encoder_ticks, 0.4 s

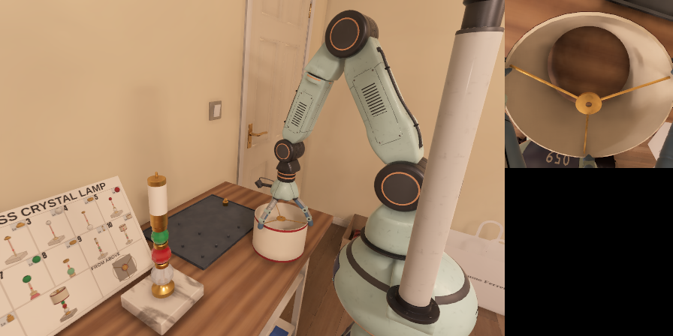R joints 8 22 138 2 17 97, 324 -48 118, 0 0 -100, -30 -95 0, 142, tips 0 -97 136, 86 50 135, -87 50 135. Torso joints 321. Base. Camera 13 726 612, 46 -81 -35, -86 -51 7
2142,2295,3613,2072,2237,3151,142,0,-97,136,86,50,135,-87,50,135,321,0,0,2048

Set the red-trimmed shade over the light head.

2123,2154,3590,2054,2401,3044,142,0,-89,140,74,43,142,-77,44,142,321,0,0,2048
